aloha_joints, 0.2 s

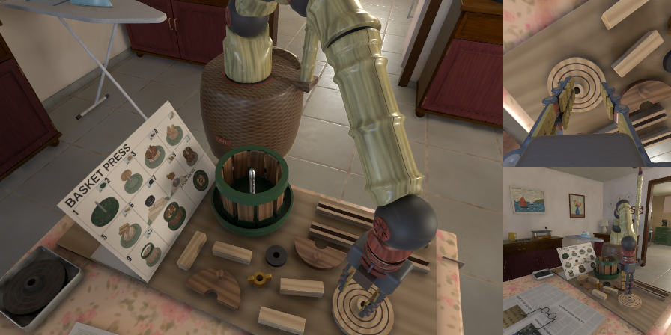R joints -49 50 20 57 0 53 66, 520 572 875, -1 -1 -100, -28 -96 1, 45. Torso joints 264. Base. Camera 852 516 1519, -60 -36 -71, -52 86 0
[-0.861, 0.870, 0.356, 0.995, 0.004, 0.930, 1.146, 0.34, 0.264, 0.000, 0.000, 0.000]

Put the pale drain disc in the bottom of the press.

[-0.892, 0.891, 0.347, 0.972, 0.012, 0.936, 1.129, 0.34, 0.264, 0.000, 0.000, 0.000]
